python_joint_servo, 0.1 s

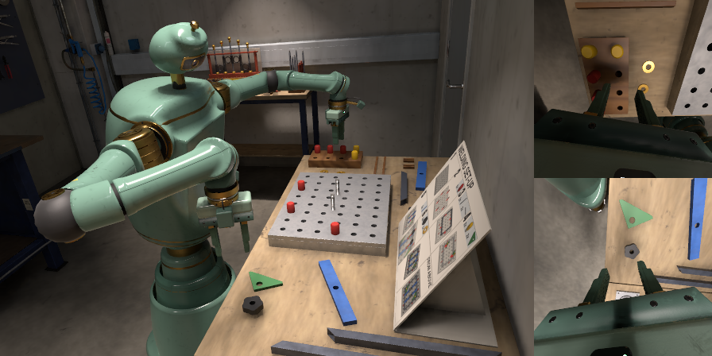R joints 110 86 -90 132 -124 117 -104, 360 -363 170, 1 0 -100, 93 36 1, 50. L joints 96 74 -86 97 124 -109 43, 477 449 116, -1 -1 -100, -25 -97 1, 44. Torso joints 260. Base. Camera 695 -1043 674, -30 86 -42, 95 28 -10
right.servo_j([1.911, 1.504, -1.570, 2.306, -2.156, 2.044, -1.813])
right.gripper.move(0.050)
left.servo_j([1.678, 1.296, -1.507, 1.689, 2.165, -1.894, 0.749])
left.gripper.move(0.044)
torso.move(0.260)
base.move(0.000, 0.000, 0.000)

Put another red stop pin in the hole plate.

left.servo_j([1.648, 1.277, -1.480, 1.497, 2.143, -1.885, 0.571])
